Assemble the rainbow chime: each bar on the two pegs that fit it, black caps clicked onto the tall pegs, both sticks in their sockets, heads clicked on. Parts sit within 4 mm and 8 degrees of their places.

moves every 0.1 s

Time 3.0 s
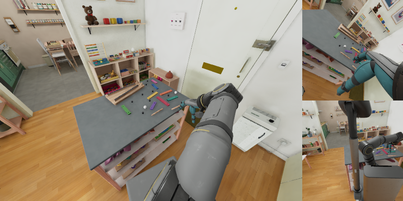C541 R545597333500600500458500591081t513490603i518589604m503590605e509555251 E475541

R500500501
B504498505
B516494517
B532489532
B545485545
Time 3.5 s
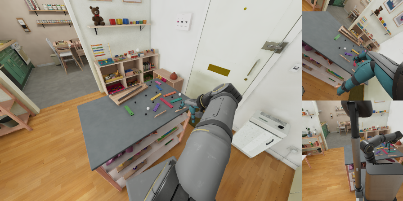C541 R545597334500600500458500591081t513490603i518589604m503590605e509555249 E475541

B552483553
B553482555
B548484550
B537487539
B522492523
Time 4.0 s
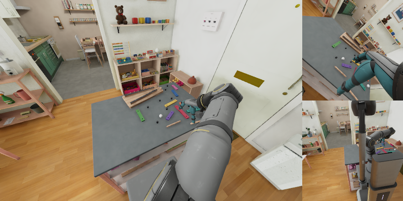C541 R545597333500600500458500591081t513490603i518589604m503590605e509555248 E475541

hold
hold
hold
hold
hold
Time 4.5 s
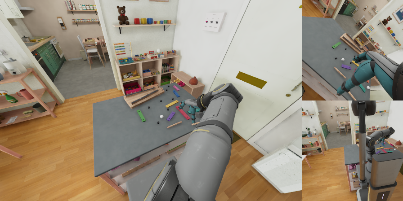C541 R545597333500600500458500591081t513490603i518589604m503590605e509555250 E475541

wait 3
Ri498500500m500490501
Ri497500500m500463490
Ri496500500m501451469
Ri497500500m502464462
Rm501484471
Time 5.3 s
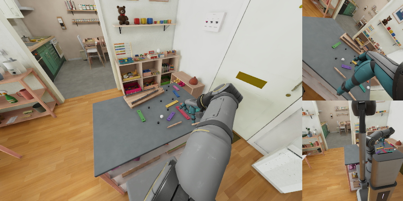C541 R545597333500600500458500591063t513490603i514589604m504541578e509555250 E475541

hold
Rm500498494
Rm500500496
R502498504t500505501i499496501
R506494510500500499500t500510501i499490501
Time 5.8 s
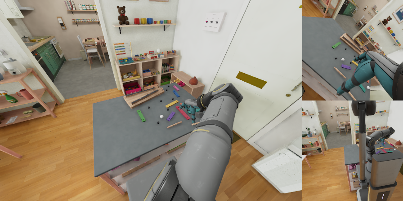C541 R545596333500600500458500591059t513491604i513588604m505537563e510555251 E475541

R514496519501501498500t500512501i500488501
R522508531501502498500t500513500i500487500
R529523541501503497500t500512500i500488500
R533533547502503496500t500502500i500497500
R535538548502503495500t500515499i501485499m500499498
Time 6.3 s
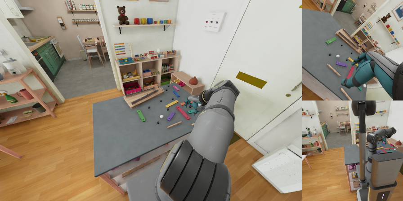C541 R554601346503600501460500592033t513508605i513570605m505537562e518551262 E475541

R535540547502503495500t500504500i500497500m500499500
R534541547502503495500t500503500i500499500
R534541548503504495500
R534541548503504495500
R534541548503504494500
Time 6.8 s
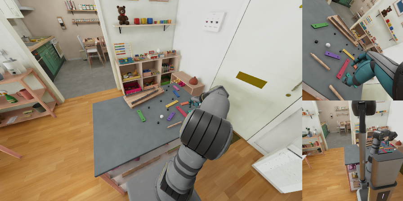C541 R570618366510599503465500594026t513513605i513566605m505536562e530551282 E475541

R534540547502503494500
R534540547502503494500
R534540547502503495500
R534541548503504495500
R534541548503504495500
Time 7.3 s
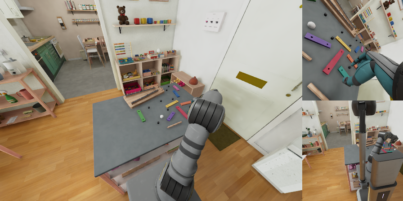C541 R585636386517598505469501595026t513512605i513566605m505536562e543561302 E475541

R534541547502503495500
R532541544502503495500
R527539538502503496500
R520535529502502496500
R512529518
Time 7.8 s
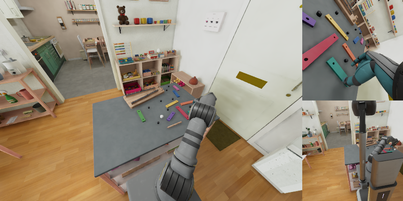C541 R598653403523597506473501596026t513512605i513566605m505536562e552580317 E475541

R507521509
hold
hold
hold
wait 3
R500502501
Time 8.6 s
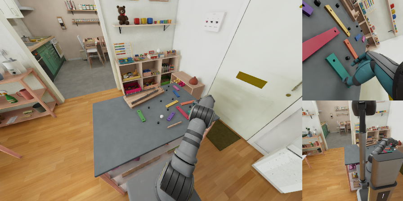C541 R599658405525597507474500596026t513512605i513566605m505536562e554584319 E475541

R500504502
R500506502
R500506502
R500507502
R500507502
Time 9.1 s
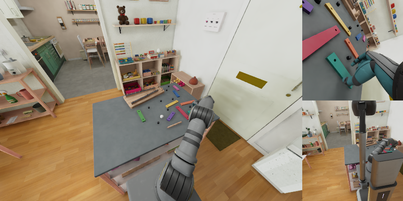C541 R600661406525597507474500596026t513512605i513566605m505536562e554586320 E475541

R499507501
R499507501
R499507500500501500500
R500507500
R500507500
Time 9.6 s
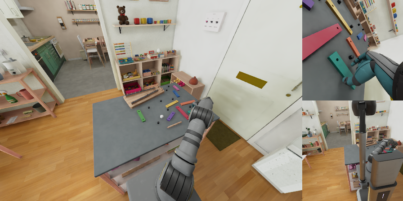C541 R600664406525597507474500597026t513512605i513566605m505536562e555588320 E475541

R500507500
R500506500
R500506500
R499507500
R499507500
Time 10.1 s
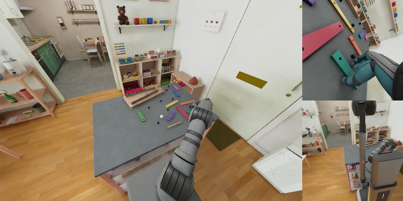C541 R600667406525597507474500597026t513512605i513566605m505536562e555589321 E475541

R499507500
R500500500
hold
hold
hold
hold
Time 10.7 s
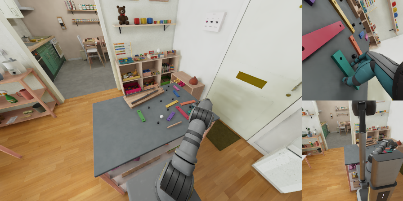C541 R600667406525597507474500597026t513512605i513566605m505536562e556589321 E475541

hold
Rt500502500i500498500
Rt500504500i500495500
hold
Rt500505500i500495500
Rt500504500i500495500
Rt500505500i500495500
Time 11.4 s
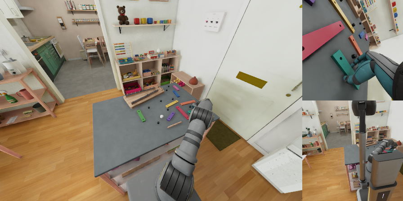C541 R600667406525597507474500597018t512517605i513560605m505536562e556589321 E475541

Rt500505500i500495500
R499500500t500505500i500494500
Rt500503500i500494500
Rt501505499i501494499
Rt501510497i502489497m500500498
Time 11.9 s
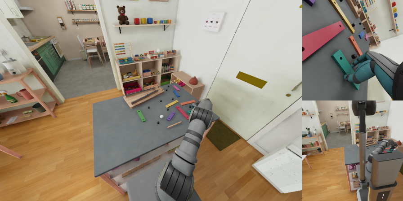C541 R600667406525597507474500597014t513520605i513557606m505536562e556589321 E475541

Rt501516496i502485495m501500497
R500499500t501513497i502487496
R500493500t501508498i501492498m500500497
R500483500t501506498i501494498m500500497
R499470501
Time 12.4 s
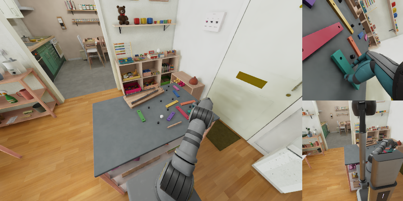C541 R600664406525597507474500597014t513521604i513557605m505536557e555588320 E475541

R499459500m500500497
R500451500t500507499
R500447500
R499450500
R499458500m500501499
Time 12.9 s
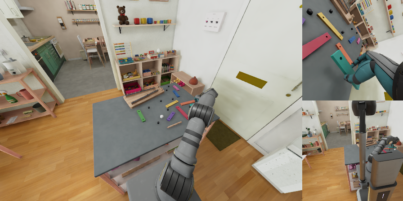C541 R600644406525597507474500597014t513520604i513557605m505536555e552581318 E475541

R500472500
hold
hold
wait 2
E507502
E529508
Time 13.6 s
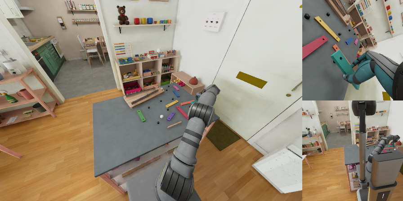C541 R600639406525597506475500597014t513520604i513557605m505537554e551579317 E475541

E561517
E594527
E616533
E620534
E605530
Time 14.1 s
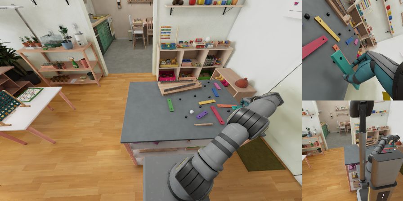C548 R667636347525597495519500598014t513520604i513557605m505537554e585576287 E500548

E573521
hold
hold
hold
hold
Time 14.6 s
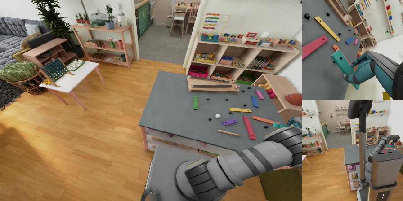C552 R692634302523597489543500590014t513520604i513557605m505537554e597575265 E515552

hold
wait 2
B500504500
B500512500
B499524500
B499536501
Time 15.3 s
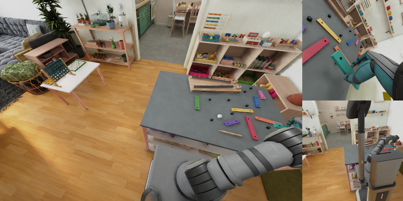C552 R691635301523597489543500590014t513520604i513557605m505537554e596575265 E515552

B499546501
B499555501
B498561500
B498566501
B498569501
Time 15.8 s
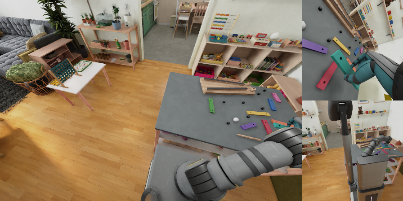C552 R692634301523597489543500590014t513520604i513557605m505537554e597575265 E515552

B498571501
R499499501 B498569500
B498566501
B499560501
B499553501
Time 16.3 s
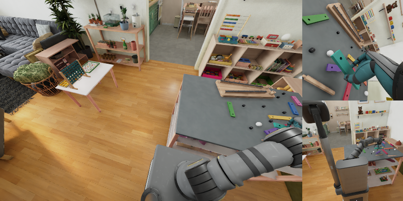C552 R692634301523597489543500590014t513520604i513557605m505537554e598575265 E515552

B499544500
B499534500
B499523500
B500511500
B500504498
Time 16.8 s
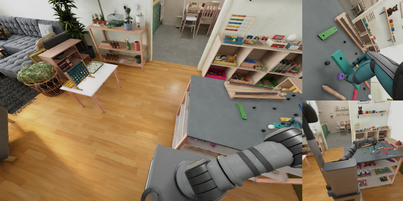C552 R692634301523597489543500590014t513520604i513557605m505537554e598575265 E515552

B500503492
B500507485
B500512477
B500516470
B500520463
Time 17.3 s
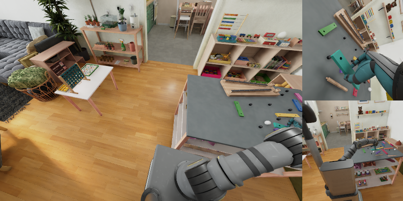C552 R692634301523597489543500590014t513520604i513557605m505537554e597575265 E515552

B500523457
B500526451
B500529444
B500532439
B501535434
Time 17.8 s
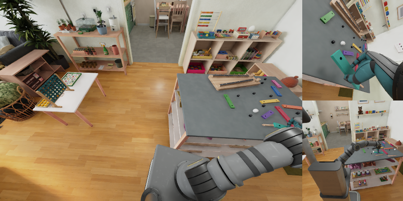C552 R692634301523597489543500590014t513520604i513557605m505537554e597575265 E515552

B501537429
B501539424
B501541421
B502543418
B502545415
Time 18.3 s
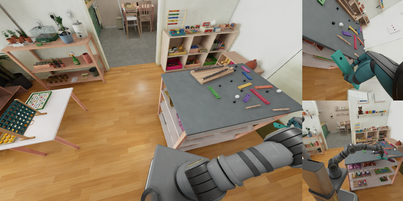C552 R692634302523597489543500590014t513520604i513557605m505537554e597575265 E515552

B502546413
B502546412
B502546411
B502546410
B502546411
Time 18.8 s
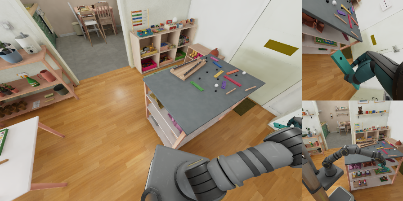C552 R692634301523597489543500590014t513520604i513557605m505537554e597575265 E515552

B502546412
B502545414
B502544416
B502543419
B501541422
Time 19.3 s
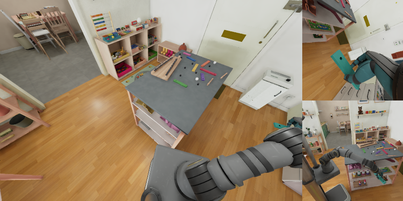C552 R692634301523597489543500590014t513520604i513557605m505537554e597575265 E515552

B501539425
B501536430
B501534435
B501531440
B500528446
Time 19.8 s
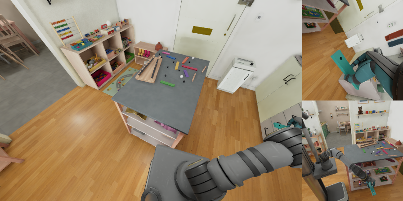C552 R692634301523597489543500590014t513520604i513557605m505537554e597575265 E515552

B500525452
B500522458
B500519465
B500515472
B500511479
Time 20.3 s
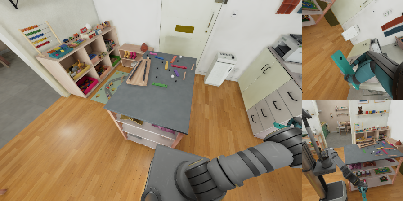C552 R692634301523597489543500590014t513520604i513557605m505537554e597575265 E515552

B500507486
B500503493
B500503498
B499508500
B498516501
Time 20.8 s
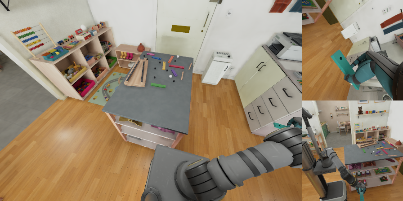C552 R692635301523597489543500590014t513520604i513557605m505537554e596575265 E515552

B497524501
B496531500
B496538500
B495544500
B495550501
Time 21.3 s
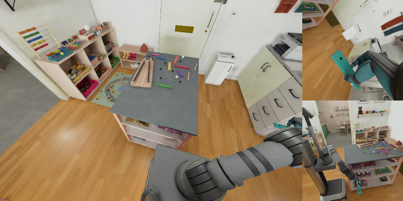C552 R692634301523597489543500590014t513520604i513557605m505537554e597575265 E515552

B494556500
Rt501508498i501495499 B493561500
B492565500
B492569501
B492572501
